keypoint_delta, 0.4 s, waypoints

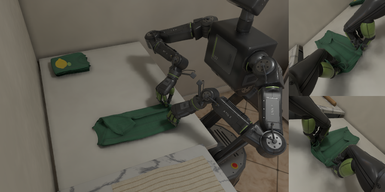R 130 868 934, 2 99 -15, -74 -8 -66, 1, tips 17 33 124, 22 50 125, 2 48 125, -12 47 121, -28 49 109. L 170 868 829, -9 99 12, 100 8 4, 0, tips 13 -43 123, 22 -53 126, 4 -61 124, -12 -51 121, -27 -53 110. Base. Camera 899, 1 66 75, 100 -2 0

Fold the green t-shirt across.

R478468493497499497503500503t503537483i496478490m503490495r499501501l500500500 L481468491499500500499500500t507467482i496524489m501506498r500501500l500501500 B500500500
